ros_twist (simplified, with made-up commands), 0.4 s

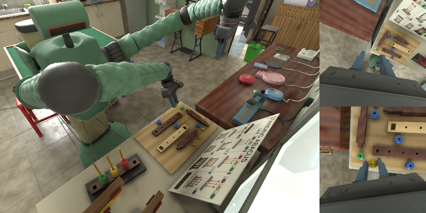R 580 212 76, 37 4 -93, 10 -99 0, 27. L 716 331 364, 0 0 -100, 0 -100 0, 44. Camera 877 -355 675, -41 58 -70, 81 58 0

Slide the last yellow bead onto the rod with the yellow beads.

right_twist: {linear: {x: 0.000, y: -0.202, z: 0.175}, angular: {x: 0.01, y: -0.01, z: -0.21}}
right_gripper: {position: 0.001}
left_twist: {linear: {x: -0.001, y: -0.001, z: 0.001}, angular: {x: 0.00, y: 0.00, z: 0.00}}
left_gripper: {position: 0.044}
